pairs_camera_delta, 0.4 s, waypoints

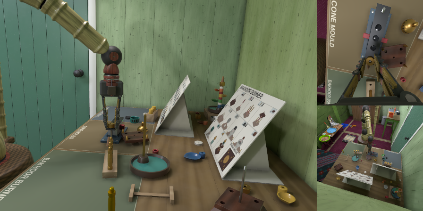R -202 73 931, -5 97 22, 97 0 24, 27. Base. Camera 374, 6 -97 -22

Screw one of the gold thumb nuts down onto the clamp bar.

position x=+0 y=+0 z=+0 rotation rx=-3.0 ry=+51.0 rz=+11.7 grip=+11 | base forward=+0 left=-1 turn_left=+0.0
